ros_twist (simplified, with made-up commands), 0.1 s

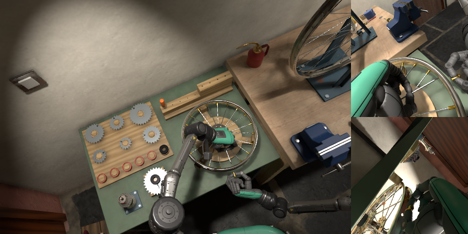R 451 78 72, 96 26 10, -26 97 -2, 0, tips 19 37 106, 20 53 108, 6 45 64, -10 42 57, -22 41 52. L 540 89 105, -19 -7 -98, -10 99 -5, 0, tips 18 -38 106, 19 -51 108, 6 -44 65, -10 -43 57, -21 -41 52. Base. Camera 250 218 1181, 40 5 -91, -12 -99 -11

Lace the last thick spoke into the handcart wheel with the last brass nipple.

right_twist: {linear: {x: 0.024, y: 0.004, z: 0.005}, angular: {x: 0.03, y: -0.15, z: 0.09}}
right_gripper: {position: 0.000}
right_thumb: {thumb_x: 0.000, thumb_y: 0.000, thumb_z: 0.000}
right_index: {index_x: 0.000, index_y: 0.000, index_z: 0.000}
right_middle: {middle_x: 0.000, middle_y: 0.000, middle_z: 0.000}
right_ring: {ring_x: 0.000, ring_y: 0.000, ring_z: 0.000}
right_little: {little_x: 0.000, little_y: 0.000, little_z: 0.000}
left_twist: {linear: {x: 0.001, y: 0.002, z: -0.020}, angular: {x: 0.00, y: 0.00, z: 0.00}}
left_gripper: {position: 0.000}
left_thumb: {thumb_x: 0.000, thumb_y: 0.000, thumb_z: 0.000}
left_index: {index_x: 0.000, index_y: 0.000, index_z: 0.000}
left_middle: {middle_x: 0.000, middle_y: 0.000, middle_z: 0.000}
left_ring: {ring_x: 0.000, ring_y: 0.000, ring_z: 0.000}
left_little: {little_x: 0.000, little_y: 0.000, little_z: 0.000}
cmd_vel: {linear: {x: 0.000, y: 0.000}, angular: {z: 0.00}}
